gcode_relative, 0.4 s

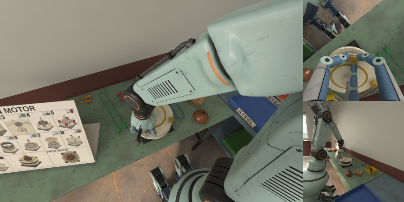R 252 114 102, 0 0 -100, 91 41 0, 19, tips 0 -18 146, 14 9 146, -14 10 146. Base. Head -25 55. Camera 46 179 623, 52 -24 -82, -42 -91 0

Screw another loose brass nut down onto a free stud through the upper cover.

G91 G1 X0.0 Y0.3 Z-0.1 A0.1 B-0.1 C-50.4 S4.1
M100 (middle) -0.4 -0.9 0.5
